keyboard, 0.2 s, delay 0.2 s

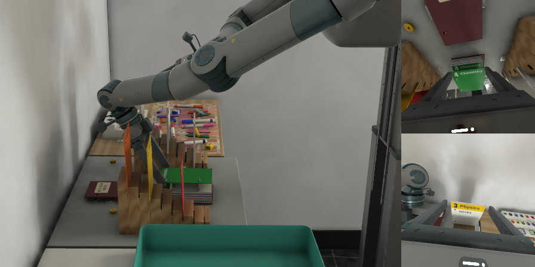R -167 500 1755, -88 48 0, 0 0 100, 128. L -103 686 1562, 51 86 -3, 4 1 100, 104. Base. Camera 760, 0 34 94, 100 -1 0

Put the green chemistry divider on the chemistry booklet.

L> f1 x8
